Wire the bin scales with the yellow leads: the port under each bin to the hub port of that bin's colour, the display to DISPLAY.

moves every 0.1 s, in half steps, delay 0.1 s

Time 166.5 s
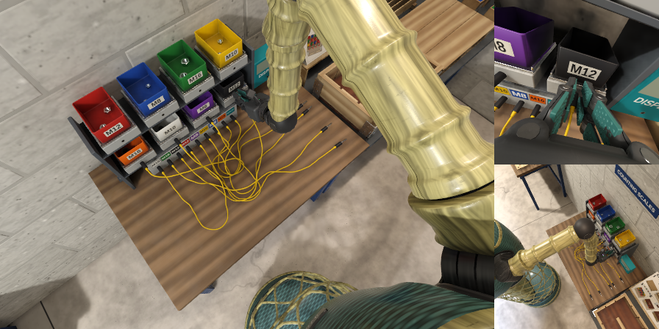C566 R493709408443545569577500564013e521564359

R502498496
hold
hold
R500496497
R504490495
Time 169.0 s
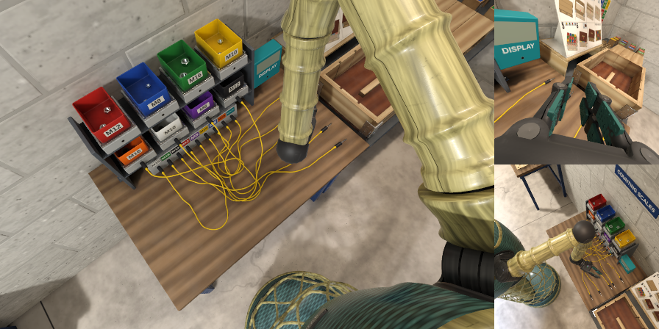C566 R550698386534545583592500462025e531554361

R565504478500538500500
R565510478500538500500
R569524476502536499500e534530530
R573536475502532499500
R570550475500528500500
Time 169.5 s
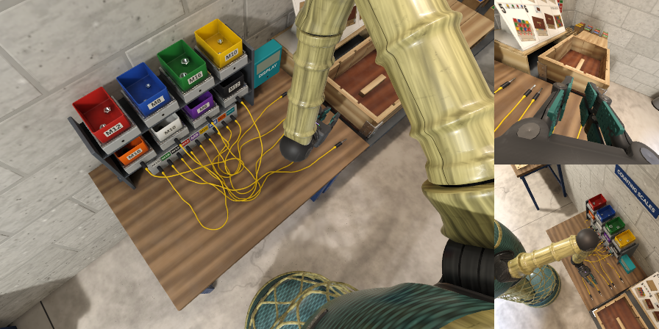C566 R568702379560544566574500433025e540558367

R561562476500522500500
R544570483500516500500
R528574487500510500500
R514570492498506501500
R503562498498502501500
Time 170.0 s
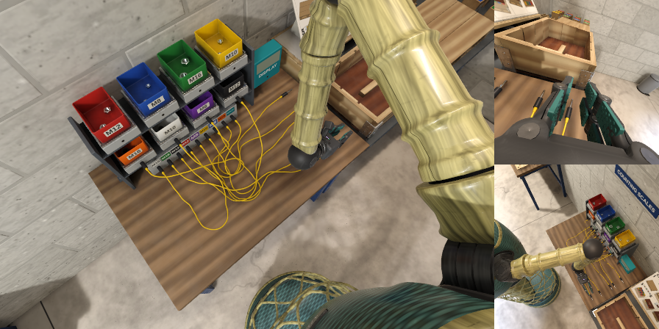C566 R581720375570544556562500422025e543577374

R499546498
R499532498
R499516498
hold
hold
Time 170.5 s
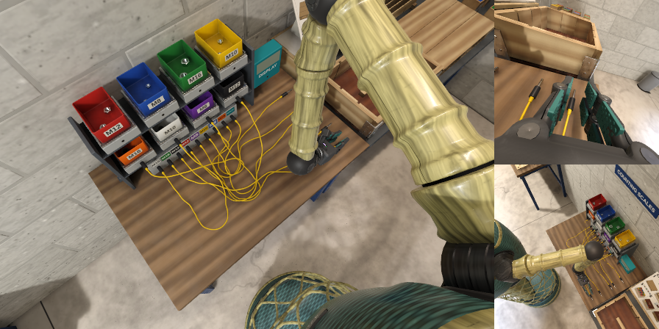C566 R581730375570544555562500421025e541589375

hold
hold
R504506502500502500500
R506514505500504500500
R509522506500504500500e512524506
R509528506500504500500
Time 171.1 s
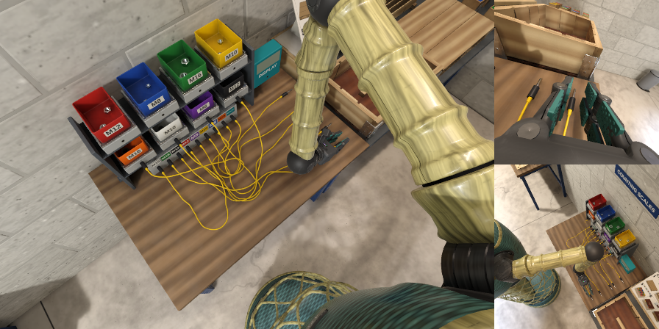C566 R582732375571545554560500420025e542590376

R506528505500504500500
R501522502
R502516499
R500508497
R500504500
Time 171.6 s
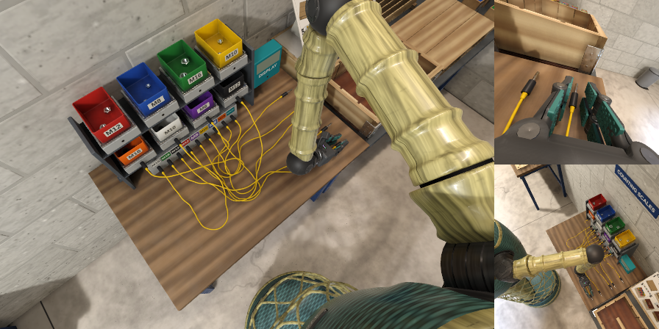C566 R584738376573545553559500419025e543596377

hold
hold
R500500500500500500475
hold
hold
hold
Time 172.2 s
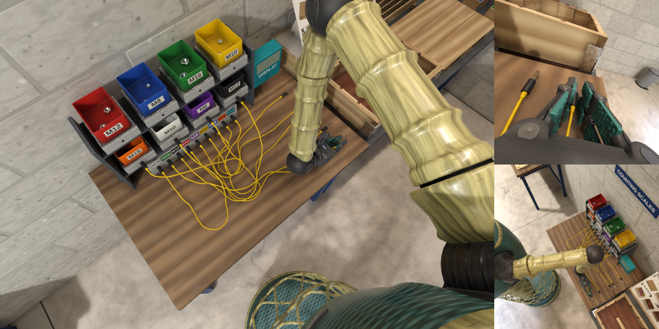C566 R583738376573545552559500419013e543597377

R500496500
R500488500
R500472500
R499456498
R496440498
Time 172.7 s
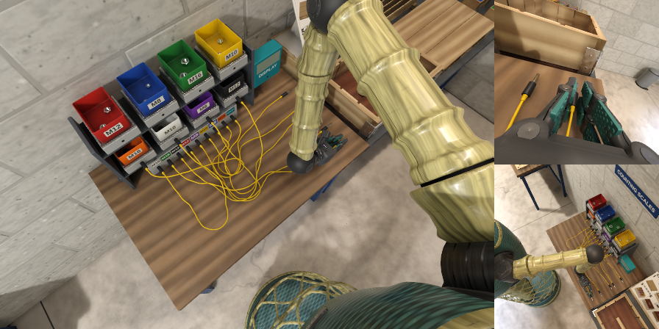C566 R584736377572545553559500419013e544594377

R492424499500498500500
R486412500502496499500
R481404501502494499500
R477400499502492499500
R476396500502492499500e515398472
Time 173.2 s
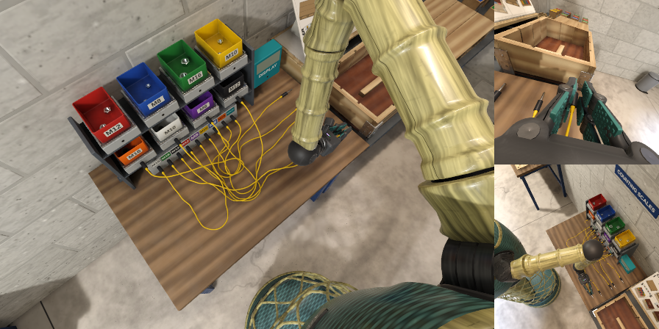C566 R581715376570545555561500421013e546572374

R474396501500490497500
R471398501500488497500
R464402498502484499500
R457412499502480499500
R448424500502474499500
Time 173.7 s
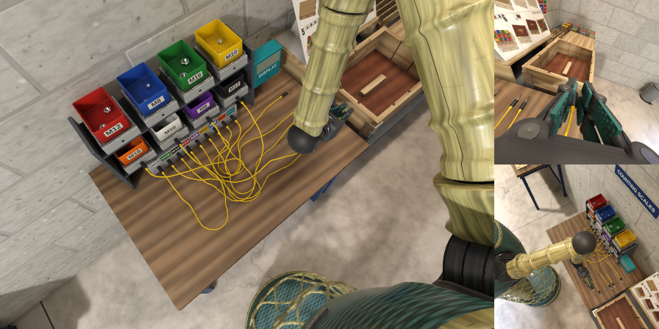C566 R573687376564545563570500429013e549544364

R440434501500470500500e494434453
R434442500500466500500e490442455
R433448499502464499500e486448456
R430456498502462499500
R428468499500462500500
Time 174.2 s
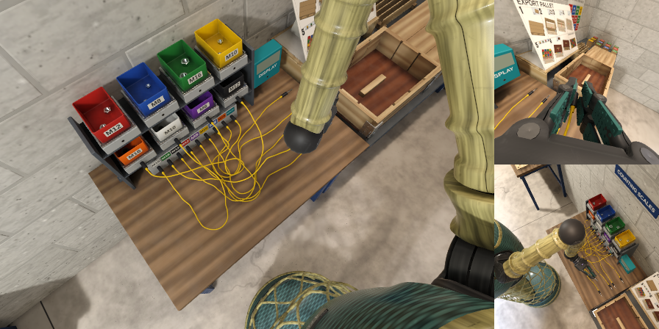C566 R556669376543545578588500452013e547526351

R428480499500462500500
R426492499500462500500
R423498499500462500500
R423500499500462500500
R424502497500462500500e488500494
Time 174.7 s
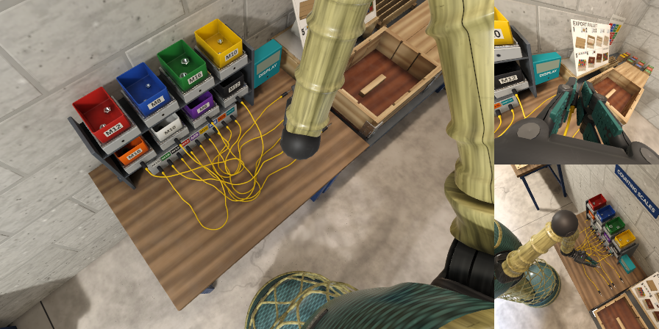C566 R536664376513544589599500486013e541520343

R424502497498462501500
R423500499498462501500
R423500499500462500500
R424500497500462500500
R424500497501462502500
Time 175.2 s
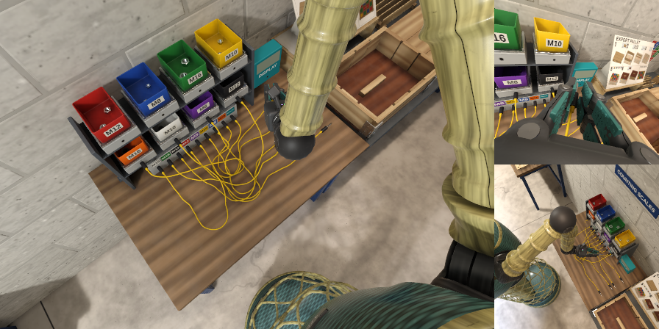C566 R515664376482545588598499521013e537520340

R424500497498462501500
R424502497498464501500
R422500497500468500500
R422500497500472500500
R426500499500478500500
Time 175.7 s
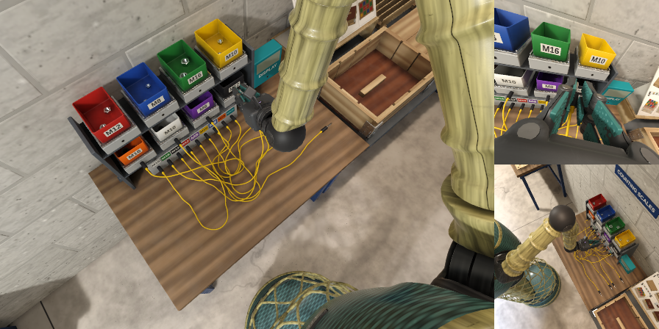C566 R494664375454545577586500552013e536520339

R434502498498482501500
R449502497498488501500
R466498500500492500500
R482498498
hold
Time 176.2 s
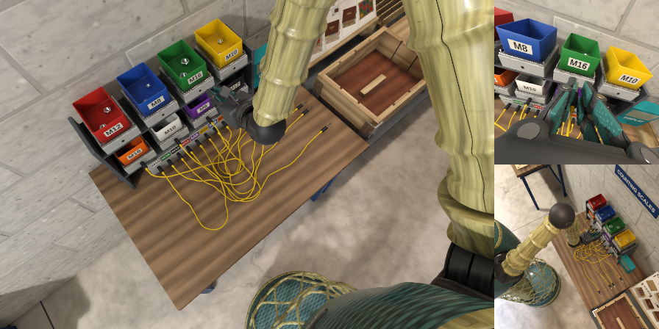C566 R478664375443545569577500564013e532521338

hold
R500500500
hold
hold
hold
R495508503499500498500
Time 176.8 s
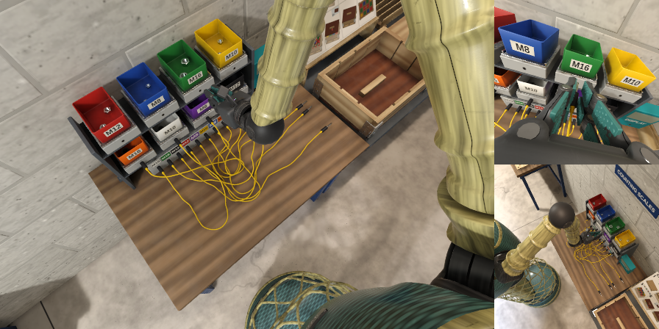C566 R477664375443545569577500564013e532521338

R491516509496500498500
R486528515495498496500
R483534517495498496500
R483526517495500496500
R484514516
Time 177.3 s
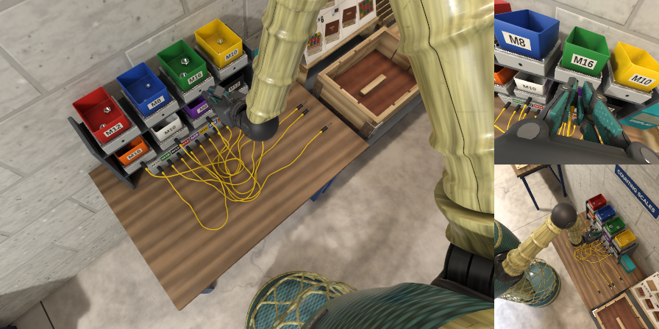C566 R474670378443548567576500565013e530524340

R486504515
R484500516
R482500520503500500500
R481500521504500502500
R477498526505500504500
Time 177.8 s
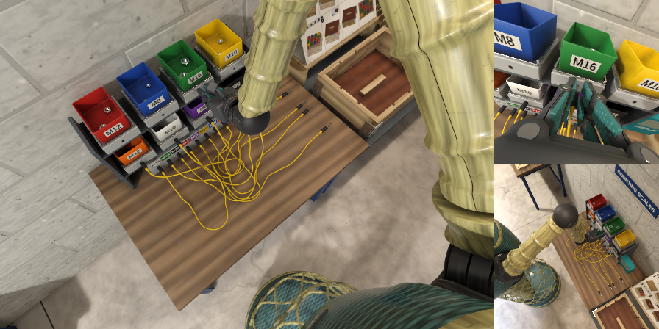C566 R470672383444549567577500564013e528527341

R473498531506500505500
R475498530
R473500531
R481500521
hold
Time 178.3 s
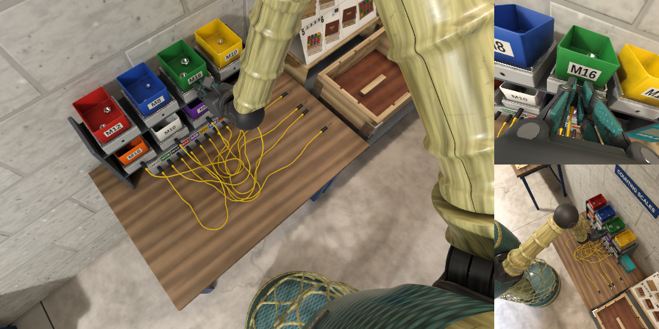C566 R467672387444548567577500564013e528528341

hold
hold
R493500507e505510514
R500500497e505510514
R502500496e500506507
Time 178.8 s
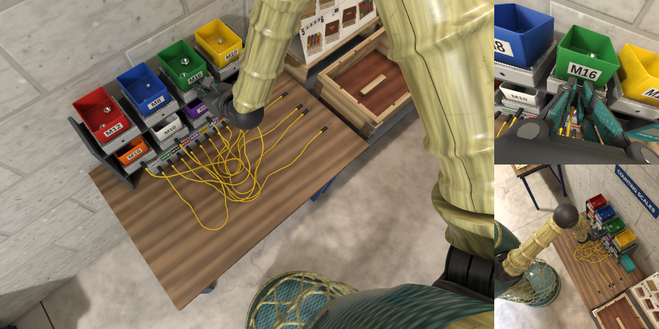C566 R467672387444548567577500564013e528528342

R502500496e500504503
Re501502502
hold
R500500500
hold
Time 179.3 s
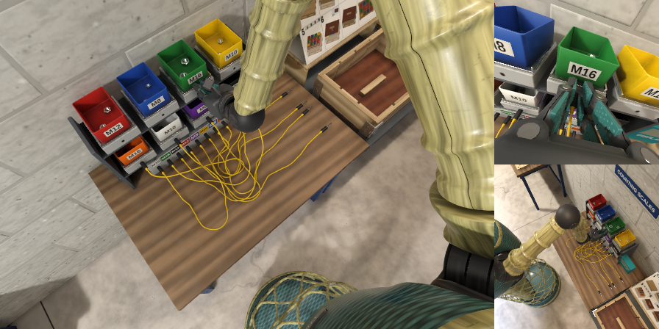C566 R467672387443546568577500564013e528529343

hold
hold
R502500499500500500512
hold
hold
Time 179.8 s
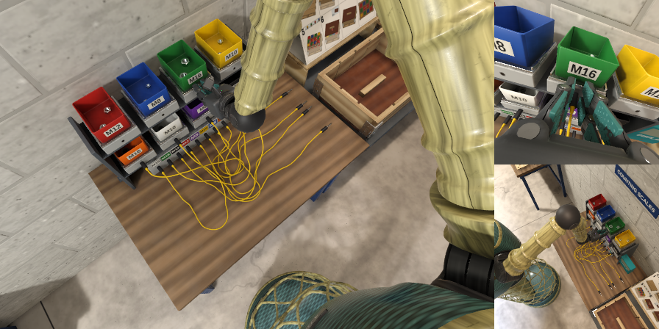C566 R468672386443546568576500564024e528529343

hold
hold
R502494496
R506486491
R511478487
R520472486500504500500
